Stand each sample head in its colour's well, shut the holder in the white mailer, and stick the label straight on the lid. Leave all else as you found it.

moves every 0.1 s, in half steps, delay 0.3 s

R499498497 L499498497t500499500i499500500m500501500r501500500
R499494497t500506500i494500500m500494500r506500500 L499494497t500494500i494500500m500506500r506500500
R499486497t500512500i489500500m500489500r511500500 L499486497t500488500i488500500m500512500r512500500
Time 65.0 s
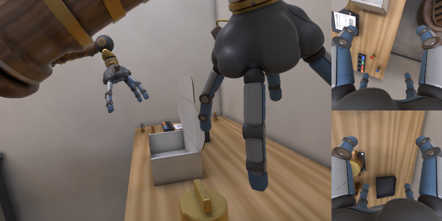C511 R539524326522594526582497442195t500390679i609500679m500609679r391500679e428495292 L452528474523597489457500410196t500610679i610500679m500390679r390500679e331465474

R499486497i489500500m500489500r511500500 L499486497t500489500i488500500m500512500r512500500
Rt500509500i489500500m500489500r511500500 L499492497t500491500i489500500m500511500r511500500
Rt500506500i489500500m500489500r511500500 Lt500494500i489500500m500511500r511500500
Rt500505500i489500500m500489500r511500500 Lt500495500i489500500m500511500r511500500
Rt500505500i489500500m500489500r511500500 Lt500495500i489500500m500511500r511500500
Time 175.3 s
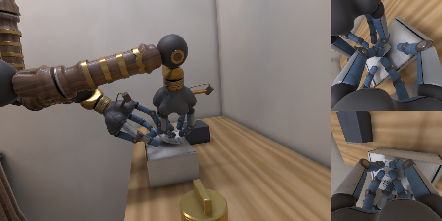C511 R504547414498588547438536430022t500479679i521500679m500521679r479500679e403493360 L485550407576565504505500400090t500552678i525500678m500442679r508496666e342502458

R498506500
R498506500
R498506498i501500500m501501500
hold
hold
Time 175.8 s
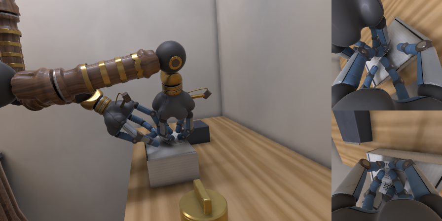C511 R503551415498588547438536430021t500479679i520500679m499520679r479500679e402493359 L485550407576565504505500400090t500552678i525500678m500442679r508496666e342502458

Ri503501501
Ri503501502m502503502
Ri504501502m503504502
hold
Ri504502502 L498498500500494500500
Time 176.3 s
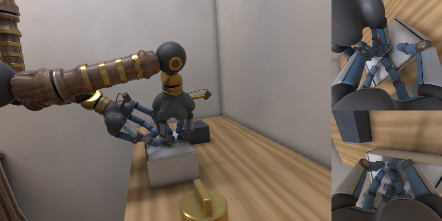C511 R503551415498588547438536430020t500479679i519499678m499519678r479500679e403493359 L485550407576565504505500400090t500552678i525500678m500442679r507496667e342502458

Ri505502503m503505502 L498498500500488500500
L498498500500486500500
Rm503505503 L496500500500486500500
Rm503505503
Ri506502503
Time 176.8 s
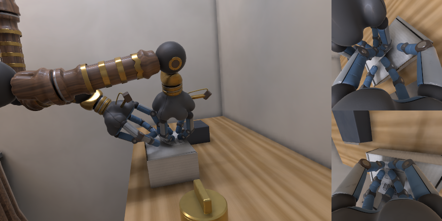C511 R503551415498588547438536430020t500479679i519500678m499519678r479500679e403493359 L485550407576565507510500400090t500552678i525500678m500442679r507497667e344502458

Rm504506503
Ri506502503
Lt500487501i500500501m500511500
Ri507501503m503507503 Lt500492504m500507502
Lt500491504m500507502
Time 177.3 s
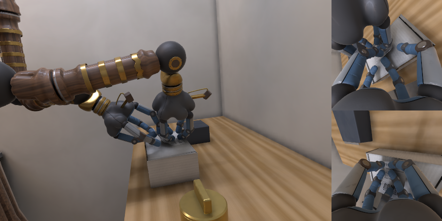C511 R503551415498588547438536430020t500479679i519500678m500519678r479500679e403493359 L485550407575565512516500401090t500552678i525500678m500442679r508496667e345502457

Lt500487501m500507502
Lt500482497m500509500
Ri508501503m503508503 Lt500484497m500510500
Lm500511499
Lt500497499m500511498
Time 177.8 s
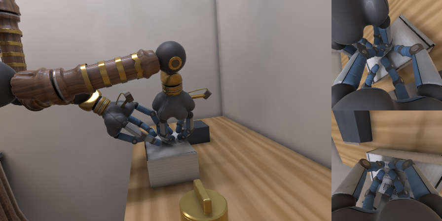C511 R503551415498588547438536430020t500479679i520500679m500520679r479500679e403493359 L485550407575565512516500401070t500540682i525500679m500450681r508496666e345502457

Rm503508503 Lm500511498
hold
Rm503508503
Ri508501504
Ri509501504m503508504
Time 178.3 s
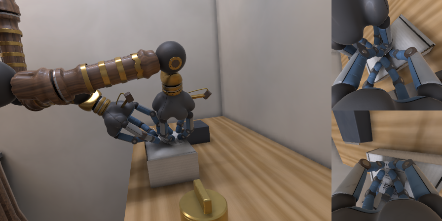C511 R503551415498588548438536430021t500479679i520500678m500520678r479500679e403493359 L485550407575565512516500401039t500524679i525500679m500466680r508496666e345502457

Li502500500r492503507
Rm503508504 Lr489504508
Rm503509504 Lr487504509
Lr491502506
hold
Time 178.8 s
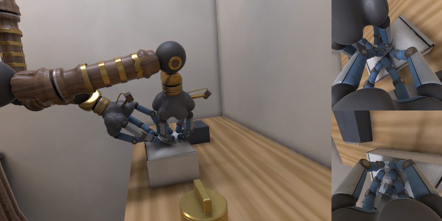C511 R503551415498588548438536430021t500479679i520500679m500520679r479500679e403493359 L485550407575565512516500401035t500524679i526500679m500470679r505497670e345502457

Lr497500502
Ri509500504m502509504
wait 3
L496498498
L494496498
Ri510500504 L490498499
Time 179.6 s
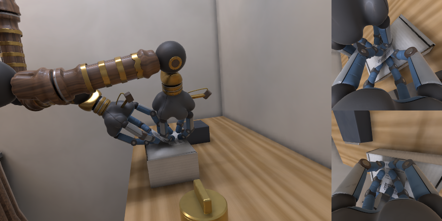C511 R503551415498588548438536430021t500479679i520500679m500520679r479500679e403493359 L485550407575565512516500401035t500524679i527500679m500470679r493500677e345502457

L490498499
Rm502510504
hold
hold
L494498500
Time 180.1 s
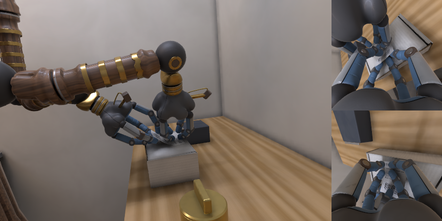C511 R503551415498588548438536430021t500479679i521500679m500520679r479500679e403493359 L483549407575565512516500401035t500524679i527500679m500470679r493500678e344502457

L490498499
L486498497
L484498497
L482496497
L480496497
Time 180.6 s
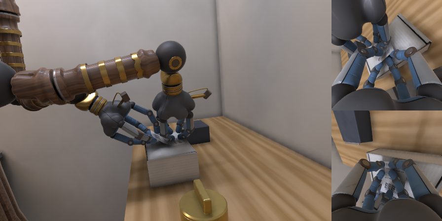C511 R503551415498588548438536430022t500479679i521500679m500521679r479500679e403493359 L482549407575565512516500401035t500524679i527500679m500470679r493500678e343502457

L478496498
L478496498e493500511
L486498497
Rm501510504
hold
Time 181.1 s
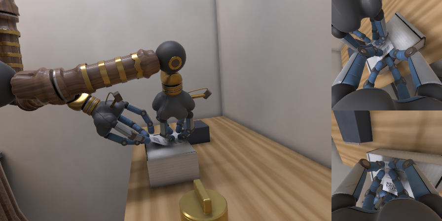C511 R503551415498588548438536430022t500479679i521500679m500521679r479500679e403493359 L477548406575565512516500401035t500524679i527500679m500470679r493500678e340501458

hold
R496496496i509500504 L476488500502504500500
R492486497 L452476501504508500500
R474484494i506501502 L442470508504510502500
R451484489i500501500m501502501 L443468518504512502500
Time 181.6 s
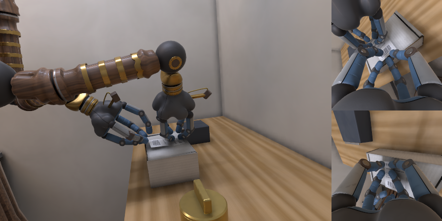C511 R503551415498588548438536430022t500479679i522500679m500522679r479500679e403493359 L475548406575565512515500401035t500524679i527500679m500470679r493500678e339501460

R433492483i494500497m499494498 L446468532506514502500
R427502481i492500497m499492497 L449466544506514502500
R443508486m499492497 L458466553506512502500
R467512492 L466470562506512502500
R486518495 L477474566504512502500
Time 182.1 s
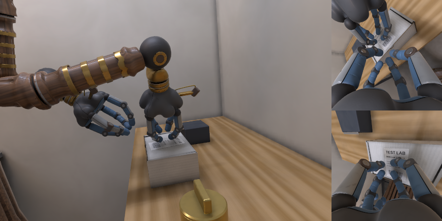C511 R492548412498588547438536430028t500479679i526500681m501527682r479500679e394497355 L460540411575566506503505400035t500524679i527500679m500470679r493500678e324499466

R496518498 L482478563504510502500e466482532
R500512500 L488482551504506502500e478486528
R498506500 L492486535502504500500
R498506498 L495494516
L496498504
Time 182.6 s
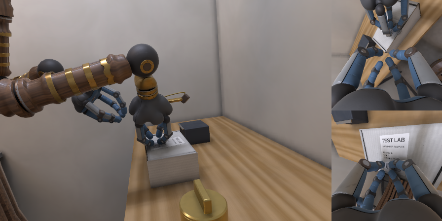C511 R485552410498588547438536430021t500479679i520500679m499520679r479500679e386499350 L453532427574567500492509401035t500524679i527500679m500470679r493500678e309493475

R498504500i503501501m501503501
Rm502504501
R498502500
R498492500i504502502m502504502
R496482504m503505502
R490484525i502501501m501502501
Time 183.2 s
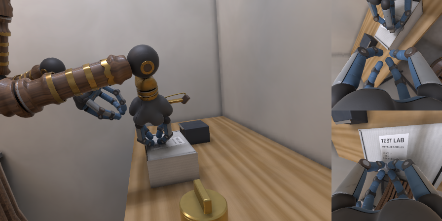C511 R485552410498588547438536430020t500479679i519499678m499519678r479500679e387499351 L452531431574567500491510401035t500524679i527500679m500470679r493500678e307491477

R483494541i499500500m499499500
R488508529
R495516510
R498514500
Ri501500500
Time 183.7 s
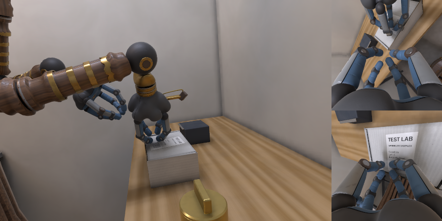C511 R484550414498588547438536430024t500479679i522501679m501523679r479500679e386499351 L452531431574567500491510401035t500524679i527500679m500470679r493500678e307491477

R498494498
R504484500m502502501
R533478508
R561480516
R575490519
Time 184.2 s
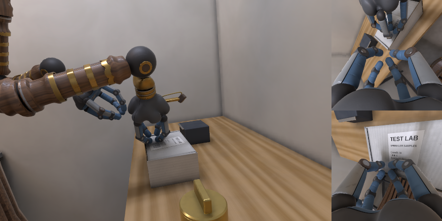C511 R483552417498588547438536430021t500479679i520500678m499520679r479500679e386499351 L452531431574567500491510401035t500524679i527500679m500470679r493500678e307491477

R573504515
R545512509
R512516501
R496510496
hold
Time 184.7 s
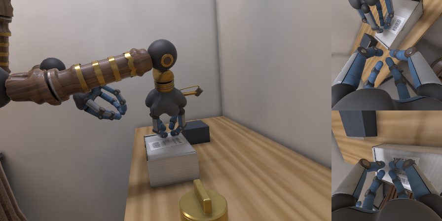C511 R499549421497588548438536430022t500479679i521500679m500521679r479500679e401494360 L452531431574567500491510401035t500524679i527500679m500470679r493500678e307491477

R496494498
R500484496m500502501
R506480474m500501500
R509484449
R510496439
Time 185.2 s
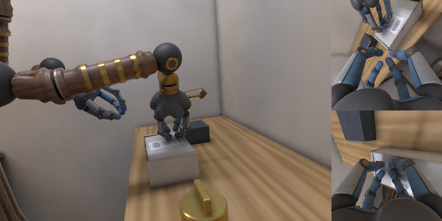C511 R501551421498588547438536430021t500479679i521500678m500520679r479500679e402493360 L452531431574567500491510401035t500524679i527500679m500470679r493500678e307491477

R510506441
R505514464
R501518490
R500512500
hold
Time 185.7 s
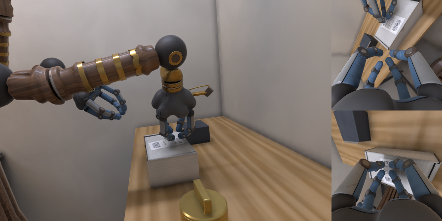C511 R504549409498588548438536430022t500479679i521500679m500521679r479500679e402494357 L452531431574567500491510401035t500524679i527500679m500470679r493500678e307491477

R498494500i501500501
R492484499
R463480493
R431486485
R417498482
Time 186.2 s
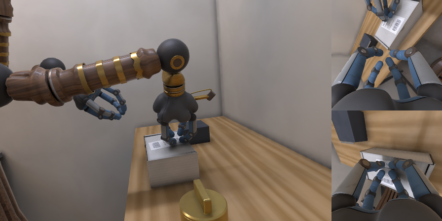C511 R504551407498588547438536430021t500479679i520500678m500520678r479500679e403494357 L452531431574567500491510401035t500524679i527500679m500470679r493500678e307491477

R421510483
R451520489
R484524497
R500516500
R502506500
